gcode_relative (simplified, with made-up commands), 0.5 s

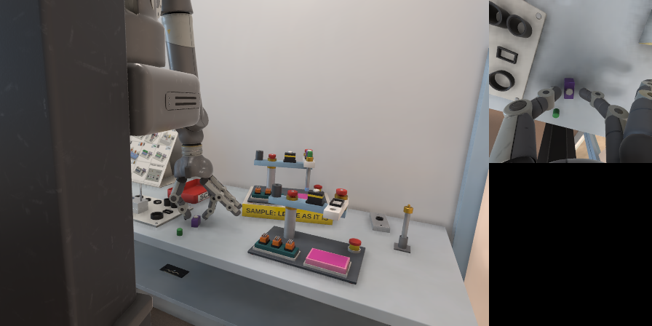R 467 37 41, 0 -8 -100, 14 -99 8, 32, tips 0 -29 176, 30 123 159, 0 27 178, -30 125 157. Base. Camera -338 -290 385, 95 22 -21, 23 -97 4

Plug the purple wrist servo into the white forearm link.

G91 G1 X-0.2 Y0.0 Z-11.7 A0.0 B0.0 C0.0 S25.8
M100 (thumb) 0.0 1.8 0.7
M100 (index) 0.0 0.7 -0.9
M100 (middle) 0.0 -1.5 0.0
M100 (ring) 0.0 1.2 -1.1
